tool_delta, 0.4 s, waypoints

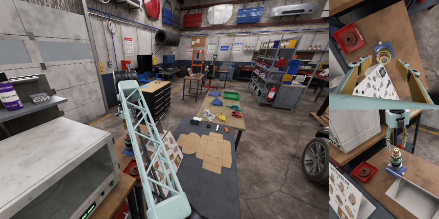R -372 724 1032, 0 100 0, -59 0 81, 96. Camera 989, 0 43 90, 100 0 0

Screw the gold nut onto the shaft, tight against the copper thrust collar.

R499500420500500500526
